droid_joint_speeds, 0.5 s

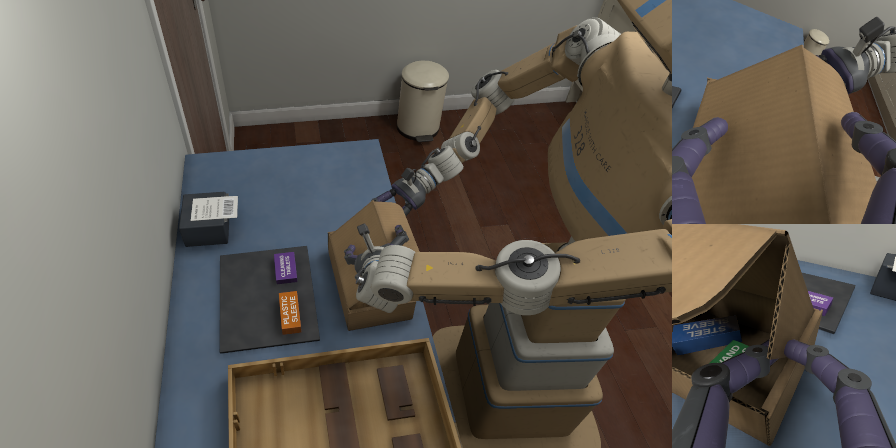R joints 32 34 -71 99 15 -23 135, 507 -88 97, 79 53 -31, 55 -83 0, 0, tips 0 -8 146, 0 7 146. L joints 78 7 -86 26 -60 51 139, 514 26 167, -5 -88 -48, -91 -15 38, 94, tips 0 56 146, 0 -55 147. Torso joints 609. Base. Camera 615 752 1041, -1 -66 -75, -100 3 0

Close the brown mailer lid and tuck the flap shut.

[0.00, 0.00, 0.00, 0.00, 0.00, 0.00, 0.00, 1.00, 0.000, 0.000, 0.000, 0.000, 0.000, 0.000, -0.23, 0.15, 0.64, 0.28, -0.25, -0.59, -0.15, 0.26, 0.000, 0.000, 0.000, 0.000, 0.000, 0.000, 0.001, 0.000, 0.000, 0.000]
